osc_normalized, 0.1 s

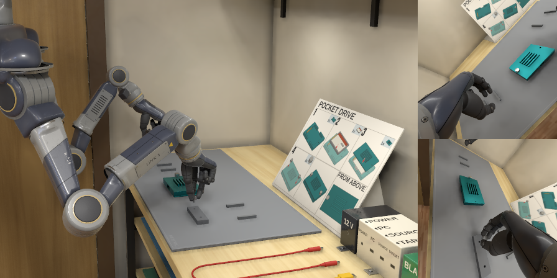R 485 -149 60, 0 -1 -100, 65 76 -1, 6, tips 15 35 124, 24 55 125, 6 56 125, -10 41 58, -21 40 53. L 458 231 112, 0 0 -100, -97 23 0, 22, tips 15 -29 124, 24 -66 125, 6 -65 125, -10 -40 66, -22 -39 60. Base. Camera 110 -1536 575, 28 93 -25, 96 -29 0

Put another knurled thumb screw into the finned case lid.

[0.007, 0.054, 0.006, 0.006, -0.001, 0.187, 1.00, 0.000, 0.000, 0.000, 0.000, 0.000, 0.000, 0.000, 0.000, 0.000, 0.000, 0.000, 0.000, 0.000, 0.000, 0.000, 0.023, -0.063, -0.016, 0.000, 0.002, 0.063, 0.54, 0.000, 0.000, 0.000, 0.000, 0.000, 0.000, 0.000, 0.000, 0.000, 0.000, 0.000, 0.000, 0.000, 0.000, 0.000, 0.000, 0.000, 0.000]
